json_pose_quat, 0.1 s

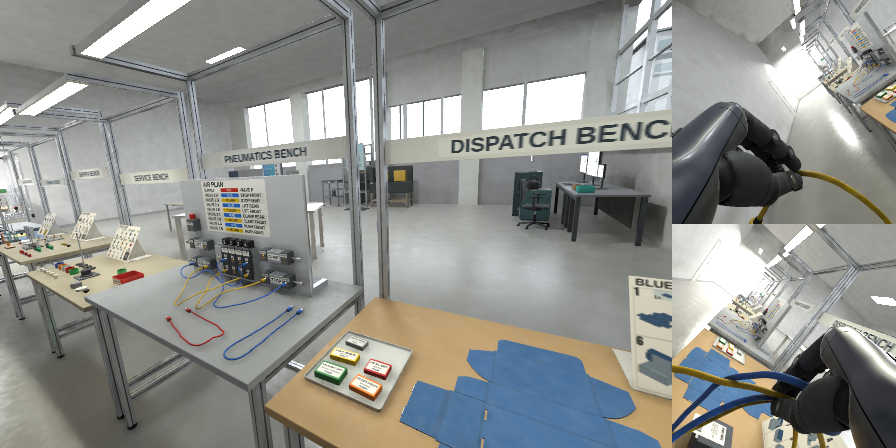R 451 -203 1230, 67 0 -75, 75 0 67, 0, tips 12 40 125, 18 54 126, 4 57 125, -13 50 122, -28 51 109. L 450 199 1231, 67 0 -74, -74 0 -67, 0, tips 17 -40 126, 23 -55 127, 4 -55 124, -13 -49 122, -27 -51 109. Base. Camera 1358 421 1416, 57 -80 -19, -82 -57 -6
{"right": {"position": [0.451, -0.203, 1.230], "rotation": [0.252, 0.661, 0.661, 0.252], "gripper": 0.000, "thumb": [0.012, 0.040, 0.125], "index": [0.018, 0.054, 0.126], "middle": [0.004, 0.057, 0.125], "ring": [-0.013, 0.050, 0.122], "little": [-0.028, 0.051, 0.109]}, "left": {"position": [0.450, 0.199, 1.231], "rotation": [0.254, -0.659, 0.661, -0.254], "gripper": 0.000, "thumb": [0.017, -0.040, 0.126], "index": [0.023, -0.055, 0.127], "middle": [0.004, -0.055, 0.124], "ring": [-0.013, -0.049, 0.122], "little": [-0.027, -0.051, 0.109]}, "base": [0.000, 0.000, 0.000]}

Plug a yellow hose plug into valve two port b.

{"right": {"position": [0.450, -0.203, 1.230], "gripper": 0.001, "thumb": [0.018, 0.069, 0.112], "index": [0.019, 0.038, 0.119], "middle": [0.004, 0.051, 0.122], "ring": [-0.012, 0.049, 0.121]}, "left": {"position": [0.450, 0.199, 1.232], "rotation": [0.253, -0.659, 0.661, -0.255], "thumb": [0.019, -0.070, 0.112], "index": [0.020, -0.038, 0.120], "middle": [0.004, -0.051, 0.122]}, "base": [0.001, 0.026, -0.037]}
